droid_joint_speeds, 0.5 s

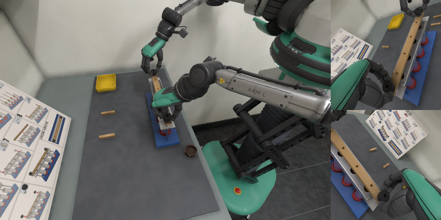R joints 99 65 -102 106 75 -49 27, 535 -229 160, -1 0 -100, 94 35 0, 23, tips 14 29 124, 23 66 125, 7 66 125, -10 41 57, -22 41 52. L joints 99 40 -101 98 79 -48 24, 537 51 162, -1 1 -100, -77 64 1, 23, tips 15 -28 124, 23 -65 125, 6 -66 125, -10 -41 57, -22 -41 52. Torso joints 312. Base. Camera 619 401 551, -15 -69 -71, -98 21 0

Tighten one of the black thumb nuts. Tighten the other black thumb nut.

[-0.09, -0.41, 0.11, 0.01, -0.60, -1.13, 1.99, 0.92, 0.000, 0.000, 0.000, 0.000, 0.000, 0.000, -0.002, -0.003, 0.001, 0.000, 0.003, -0.002, -0.001, 0.003, -0.003, -0.40, -0.33, 0.58, -0.87, 1.07, -0.79, -2.56, 0.92, 0.000, 0.000, 0.000, 0.000, 0.000, 0.000, 0.000, 0.000, 0.000, 0.000, 0.000, 0.000, 0.000, 0.000, 0.000, 0.000, 0.000, 0.000, 0.000]
